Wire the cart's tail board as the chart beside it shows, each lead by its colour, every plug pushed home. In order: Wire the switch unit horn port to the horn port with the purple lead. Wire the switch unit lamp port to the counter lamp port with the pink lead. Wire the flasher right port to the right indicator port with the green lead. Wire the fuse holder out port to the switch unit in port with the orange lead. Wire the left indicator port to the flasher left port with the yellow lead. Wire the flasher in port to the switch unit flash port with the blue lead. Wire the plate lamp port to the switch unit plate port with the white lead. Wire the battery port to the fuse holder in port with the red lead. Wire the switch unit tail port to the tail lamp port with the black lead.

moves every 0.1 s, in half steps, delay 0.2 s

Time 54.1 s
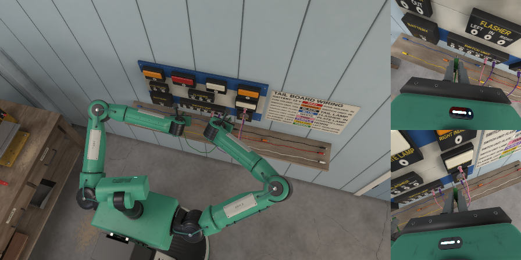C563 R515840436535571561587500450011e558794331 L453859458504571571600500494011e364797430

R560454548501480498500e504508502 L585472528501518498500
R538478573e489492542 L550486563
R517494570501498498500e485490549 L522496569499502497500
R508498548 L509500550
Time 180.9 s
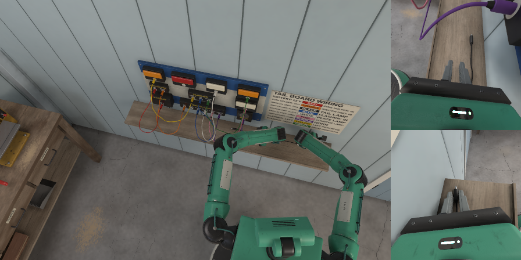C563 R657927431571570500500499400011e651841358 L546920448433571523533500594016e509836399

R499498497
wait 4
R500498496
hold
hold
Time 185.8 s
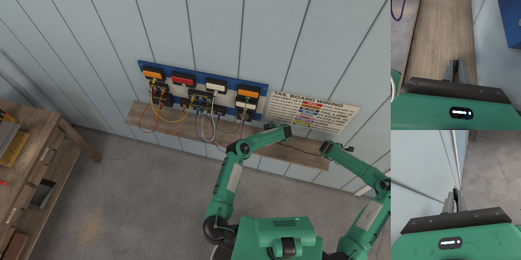C563 R685921411571570500500499400011e681833339 L557927457434571527538500593011e524845395

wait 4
R495488497 L501486494
R490478493 L501468485
R483462482502496501500 L502446467500504500500
R476452469502492501500 L499436447500508500500
R468442453504484502500 L490430422500518500500
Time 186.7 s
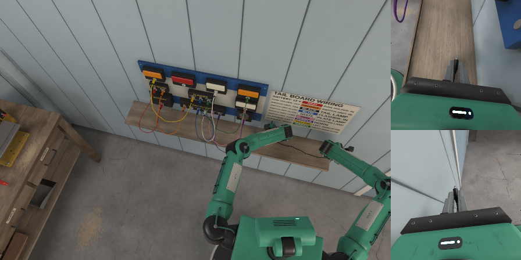C563 R685919411571570500501499400011e681832339 L558924455435571527538500592011e523843395

R460440440504478502500 L480432403500526500500
R446438437505472503500 L472426401500532500500
R430436444506466506500 L469418410499538502500
R409438458506462506500 L467408430499542502500
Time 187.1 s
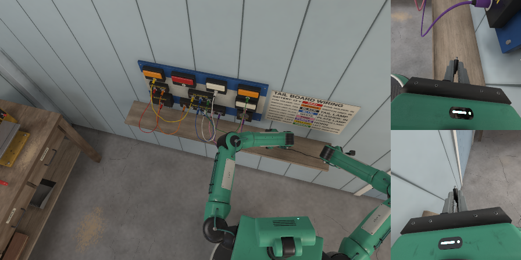C563 R679908402569571510512502401011e689823331 L557910440439571536550499587011e511827398

R389442470505458507500 L468402449499546502500
R376454481502460508500 L474402472497544501500
R370466489499464511500e470476530 L483406493499540502500
R365476498498468512500e461478543 L490408506499538502500
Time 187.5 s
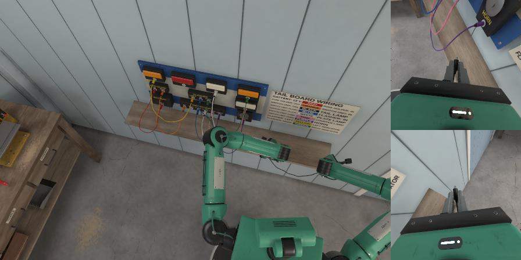C563 R660894392560573532539508408011e693814323 L551891424453570554575499566011e495809397

R362480499498470512500e452486551 L494410511499536502500
R360482498495468513500e449492552 L498408512500536500500
R361482496495468513500e448490549 L499408511500536500500
R361482496497468514500 L499408511500536500500
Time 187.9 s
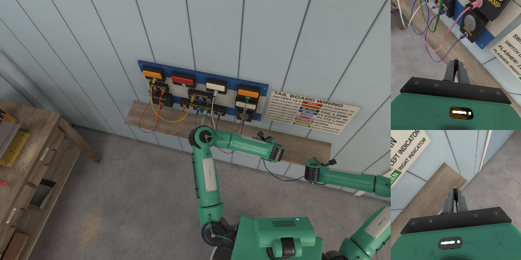C563 R632889390544578544559512420011e685809331 L549871425470571564591500542011e480796391

R363482497498470512500 L497410510500536500500
R364482495496470512500 L499410511500536500500
R361482496495468513500 L500410509500538500500
R364480495497468514500 L500410509500536500500e442486469
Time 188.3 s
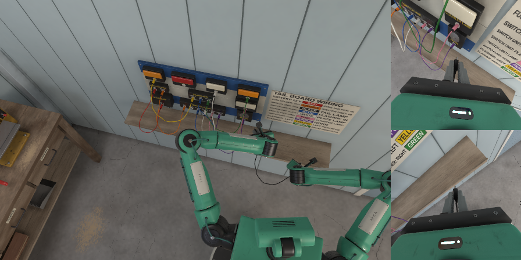C563 R603885389526583550575516435011e673808341 L549852427489571570599500516011e466788384

R370480493497470514500 L501414507500534500500e450490471
R381482493498474512500 L502420505500532500500e459496475
R401486494499478511500 L500434504500526500500
R427490497498482508500 L501448503500520500500
